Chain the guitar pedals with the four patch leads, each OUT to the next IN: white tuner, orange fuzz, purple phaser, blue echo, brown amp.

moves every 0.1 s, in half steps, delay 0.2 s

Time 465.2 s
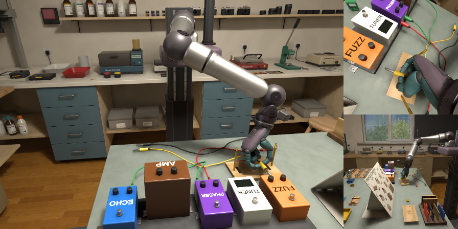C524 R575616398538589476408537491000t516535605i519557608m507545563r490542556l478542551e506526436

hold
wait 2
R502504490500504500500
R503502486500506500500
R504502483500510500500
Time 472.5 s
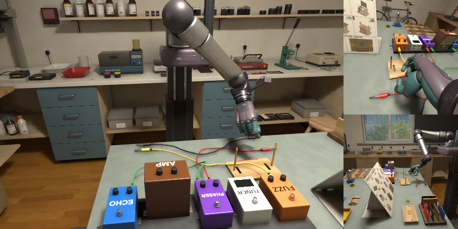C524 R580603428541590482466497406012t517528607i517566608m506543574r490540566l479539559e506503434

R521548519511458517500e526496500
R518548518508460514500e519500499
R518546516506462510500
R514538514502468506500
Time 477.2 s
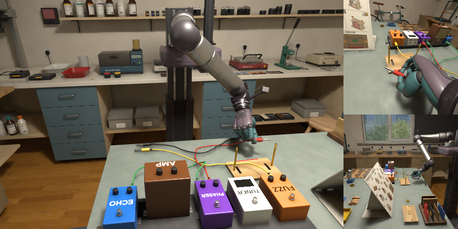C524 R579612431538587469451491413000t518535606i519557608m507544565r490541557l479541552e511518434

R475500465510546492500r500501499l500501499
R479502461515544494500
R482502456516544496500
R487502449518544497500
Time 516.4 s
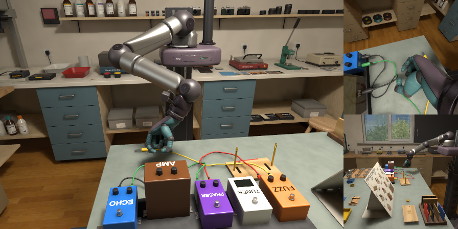C524 R489605405498582442418532548012t517528606i517567608m507544574r490540566l479540559e449539471

R487508557516544496500e474474522
R486508556518544497500e474470520
R486512554523542497500e476470516
R486514549524540496500e476470516
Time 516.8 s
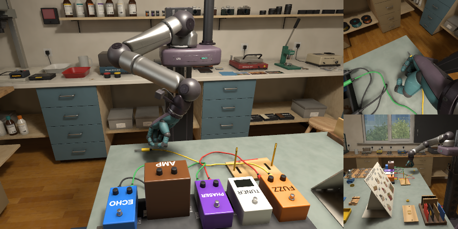C524 R485606416485585449435530569012t517528606i517567608m507544574r490540566l479539560e448538471

R487518547525540498500e479470513
R488520544527538497500e481472512
R488524540527538497500e484472509
R489528537527538497500e484474509
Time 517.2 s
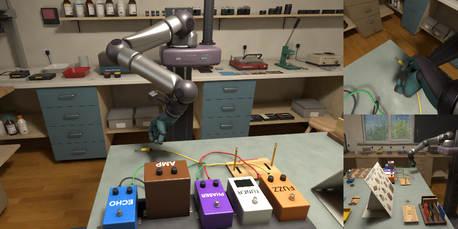C524 R483608426476591465454521586012t517528606i517567608m507544574r490540566l479539560e448534469

R490532534526538500500e483476511
R490534532522536502500e485478511
R491530525516530502500e482478514
R494524518509522501500e477476518
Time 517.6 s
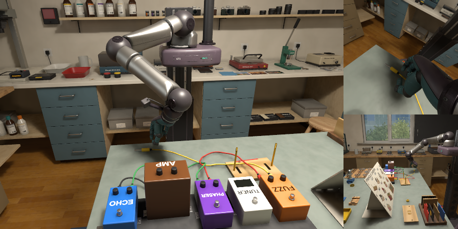C524 R481612435471595486475507597012t517528606i517567608m507544574r490540566l479539560e450531466

R497516508e475474519
R498512501502506499500e475472519
Re477474518
hold
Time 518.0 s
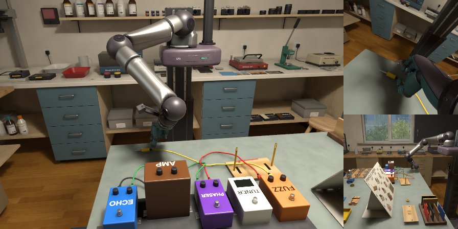C524 R479616439469595496489500599012t517528606i517567608m507544574r490540566l479539560e451530465

R500504496
hold
hold
R489516494500506500500
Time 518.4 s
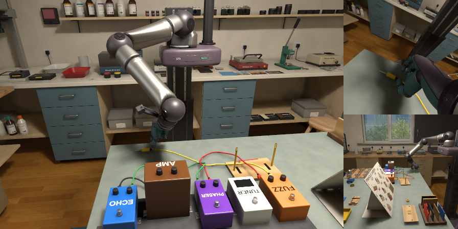C524 R479617440470595497490500600012t517528606i517567608m507544574r490540566l479539560e451528464

R477528492500512500500
R473540492501514502500
R476544490501512502500
R486544493
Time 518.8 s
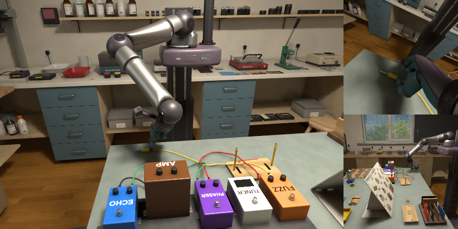C524 R477619439469595498494500600012t517528606i517567608m507544574r490540566l479539560e451529464

R493538494
R498526494
hold
hold
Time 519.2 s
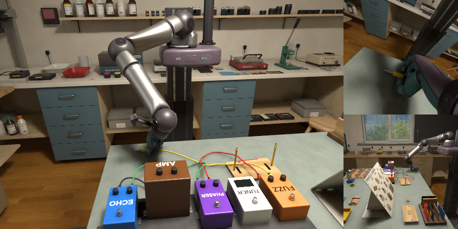C524 R475625439469595500499500600012t517528606i517567608m507544574r490540566l479539560e452533465

hold
R500504496t500504500i500495500
R500502496
Rt500504500i501495500
R500502494i501495500
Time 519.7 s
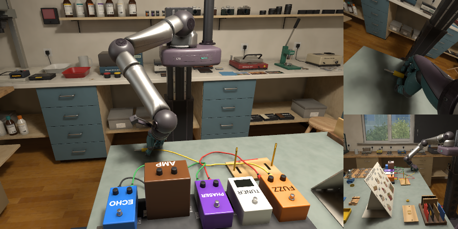C524 R475626439469595500498500600009t517530606i518564608m507544574r490540566l479539560e452533464

Ri501495500
R500500494t500502500i500495500
R500486496500498500500t500502498i500496498l500500499
R502470495497494499500t502513493i503488492m500500498r500500498l500501498
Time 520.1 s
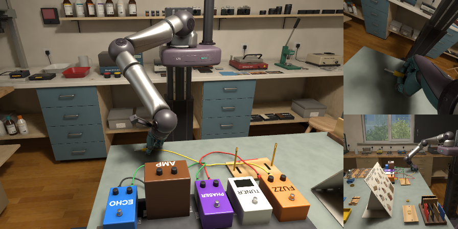C524 R475625439469595500498500600004t517533607i519559608m507544574r490540566l479539560e452533464

R514456496495484498500t503522486i505481485m500500497r500500497l501500497e459456532
R529452497490474498500t504523485i503479484m500500497r500500497l501500497
R546462496484468498500t505525484i500479485m500500497r500500497l501500497
R558474493478464498500i504478485m500500497r500500497
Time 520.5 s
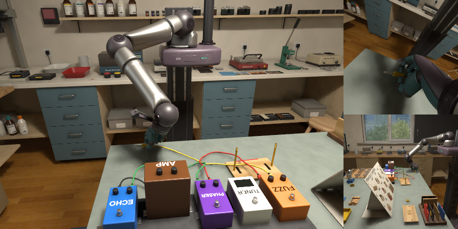C524 R476620439470595496493502600001t517535605i522556607m507544572r490540564l479539558e451530465

R563486495476464499500m500500497r500500497l500500498
R565490495474462500500i505477483m500500497r500500497l500500498
R567492494475462502500e496478500
R568494496477460503500t503523484m500500497r500501497l500501498
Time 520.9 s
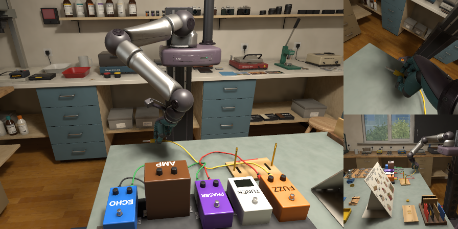C524 R485615438473594478473514595000t519535606i518557608m507544568r490540560l479539555e450525464

R569494495478460505500
R569492495478460505500m500500497
R571492494481458506500m500501498r499501499l500501499
R573492493483458507500
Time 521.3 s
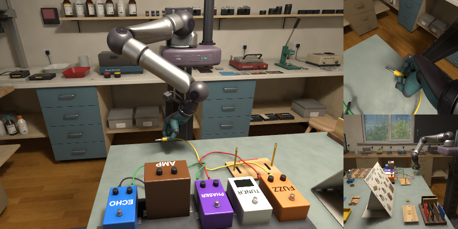C524 R497613437478589460451526583000t519535606i519557608m507544565r491540557l479540552e453523460

R574492491488456507500e544492464
R575492488490456508500r500502499l500501499
R572494481493456509500
R566496472498454510500
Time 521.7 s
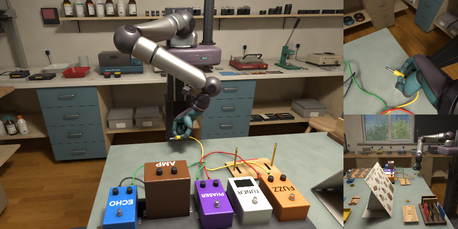C524 R511610436488583446429531563000t519535606i519557608m507545563r490542557l478541551e464522451

R562498461501454508500
R555500451506454508500
R550502438509456507500
R543504426514456507500e525468483
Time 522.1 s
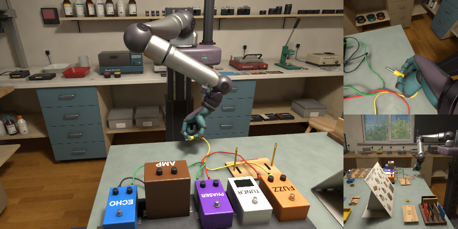C524 R521609431497583444415528545000t519535606i519557608m507545563r490543556l478542551e472520446

R537506417517458504500e515466489
R532506411519458503500e510470494
R530506410520458502500
R529508408522458502500
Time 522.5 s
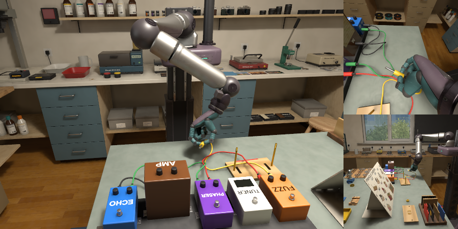C524 R529609418509588453405521521000t519535606i519557608m507545563r490543556l478542551e480515441

R531510407523460499500
R533514408523464497500
R536524416516470498500
R536532426512478497500e521508493
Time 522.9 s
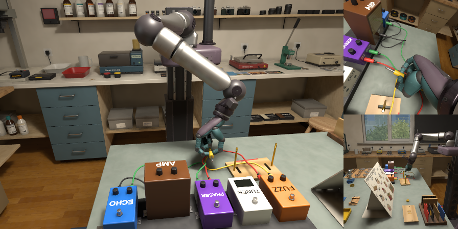C524 R534610405517592466402520503000t519535606i519557608m507545563r490543556l478542551e482513440

R534536442506486500500
R527532456502492499500
R518524471
R510514483500498500500
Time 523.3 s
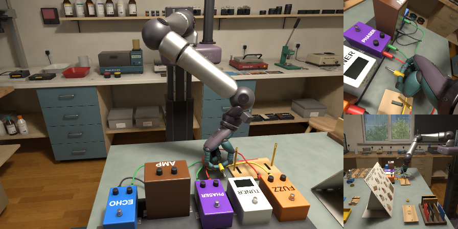C524 R540615394522594475402521492000t519535606i519557608m507545563r490543556l478542551e489516438

hold
hold
hold
hold
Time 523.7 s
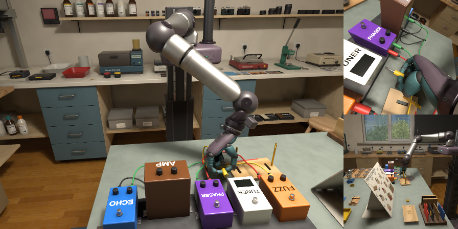C524 R541616392522594475403521491000t519535606i519557608m507545563r490543556l478542551e492519437

hold
hold
hold
hold
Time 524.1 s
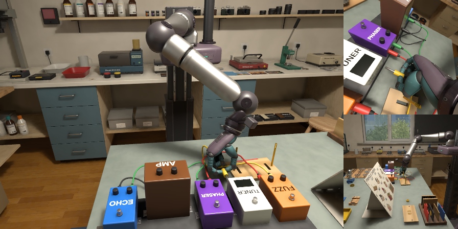C524 R541616392522594475403521491000t519535606i519557608m507545563r490543556l478542551e492519437

R501504493500498500500
R504504488500494500500
R505504485502492499500
R508502482502490499500
R508502482502492499500
R508502482
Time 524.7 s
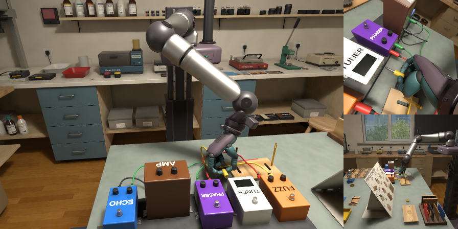C524 R542616391523594476403521488000t519535606i519557608m507545563r490543556l478542551e492519437

R505504481
R503504481
R503506481
R503504481
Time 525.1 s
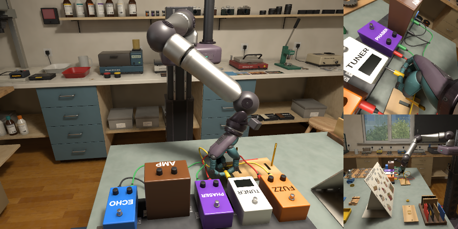C524 R543616389524594477403521485000t519535606i519557608m507545563r490543556l478542551e493518437

R503504481500498500500t502523485i505477482
hold
hold
hold
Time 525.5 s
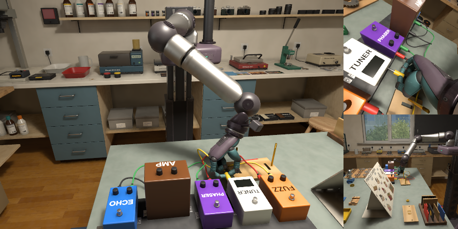C524 R543616387524594478403521485000t519536606i519557608m507545563r490543556l478542551e494519437

hold
R505504487
R506502478
R508502473503500501500
R508502468
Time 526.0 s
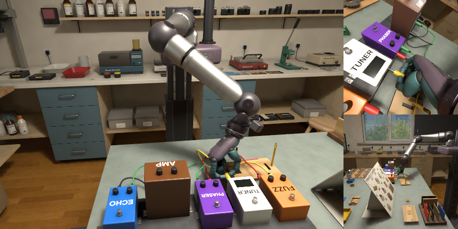C524 R543616386524594478403521484000t518536606i519557608m507545563r490543556l478542551e494519437

R508502466
R507502465
R508502462
R508504462
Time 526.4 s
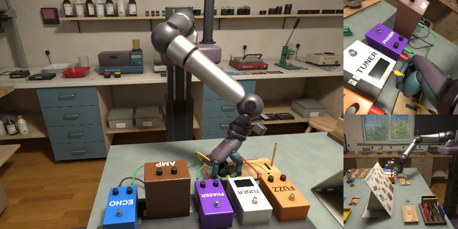C524 R543616383523595479403520485000t518536606i518557608m507545563r490543556l478542551e496520436

hold
hold
hold
hold
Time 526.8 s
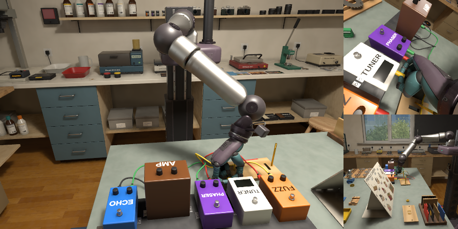C524 R544616380523595479403520485000t516536605i518557608m507545563r490543556l478542551e498520436

R504502483
R502504490
R500504496
R498504501
hold
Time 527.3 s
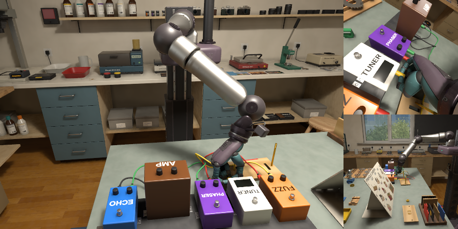C524 R544616380524595478403521485000t516536605i518557608m507545563r490543556l478542551e498520436

hold
hold
hold
hold
Rt501513493i502487492
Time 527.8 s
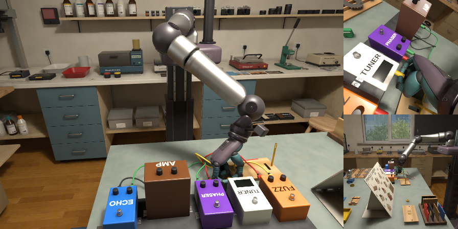C524 R543616381524595478403520485000t518536605i519557608m507545563r490543556l478542551e497520436

R502504495t499500500i500499500
R501504493t499498500i499502500
R502504490t499496500i498503500
R503490497t500492500i499508499m500499503r500499502l500499501
R502472504t500492501i498508499m500499506r500497503l501497503
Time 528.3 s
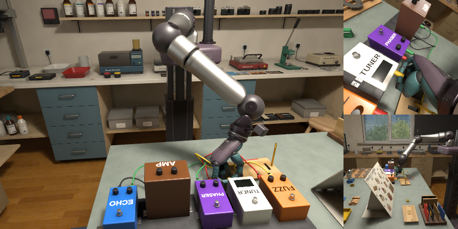C524 R543616381523595478403520485003t518534606i519559609m507545563r490543556l478542551e497520436

R494444518497502499500t500497500i499505499m500500506r500498506l500499504e439432510
R485424532493504499500i499501500m500500506r500499504l500499503e426420514
R476412551486506497500m500500505l500501504e412406524
R470410569479508496500t500501500r500500502l501499504e411402531
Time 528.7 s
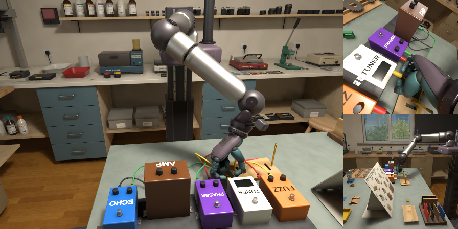C524 R543610383524595478403521485014t518526606i517567607m507544569r490540560l478540554e493514437

R467420587470510495500m499500502r500500502l501499504e413408536
R468432600465512495500r500500502e420424538
R471444603464514496500m500500501r500500502e436440533
R476452599465514495500r500500502e451454527
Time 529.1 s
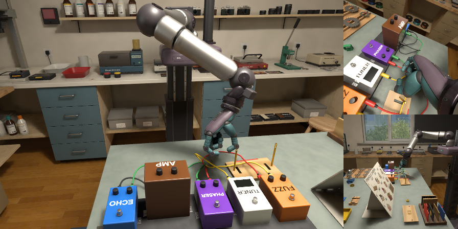C524 R538594395524590463403520487013t518528606i517566608m506544573r490540563l479539559e480502441

R481464579472512496500r500500502
R487474557479508496500
R493488531
hold
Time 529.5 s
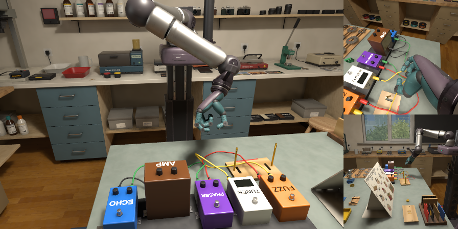C524 R534586409523581446403521489012t518528606i517566608m506544574r490540565l479539559e475498444

hold
hold
hold
hold
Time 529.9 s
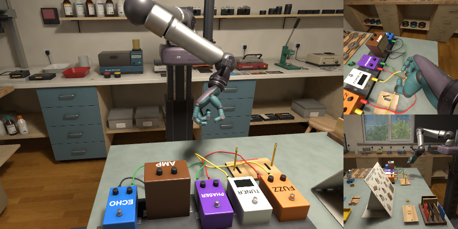C524 R533584414523578442403521490012t518528606i517566608m506544574r490540566l479539559e474497444

hold
R501506497
hold
hold
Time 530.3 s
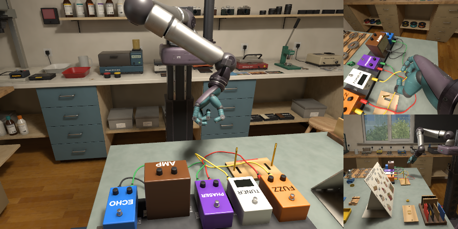C524 R533584414523578442403521490012t518528606i517566608m506544574r490540566l479539559e475497444

R501504497
hold
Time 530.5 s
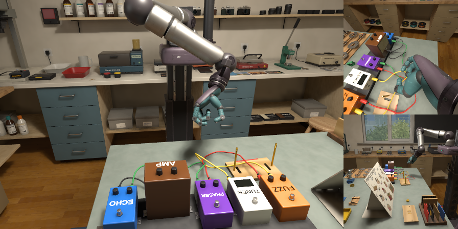C524 R533584414523578442403521490012t518528606i517566608m506544574r490540566l479539559e475497444

hold
hold
hold
hold
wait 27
done
